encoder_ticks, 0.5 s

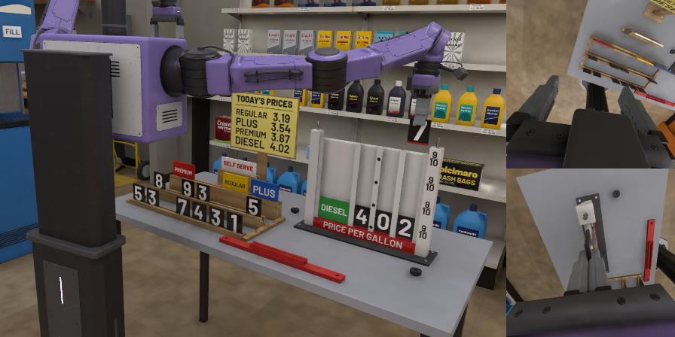R joints 101 78 98 47 -52 -132 -64, 415 -723 387, 0 0 -100, -98 18 0, 5. L joints 153 16 33 72 10 -112 61, 530 179 564, 0 0 -100, 0 -100 0, 94. Torso joints 820. Base. Camera -872 -810 558, 88 39 -26, 42 -91 4
3196,2935,3161,2577,1452,541,1324,5,3787,2225,2428,2866,2158,776,2746,94,820,0,0,2048

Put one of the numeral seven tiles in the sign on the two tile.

3179,2946,3153,2589,1443,577,1305,6,3787,2225,2428,2866,2158,776,2746,94,820,0,0,2048
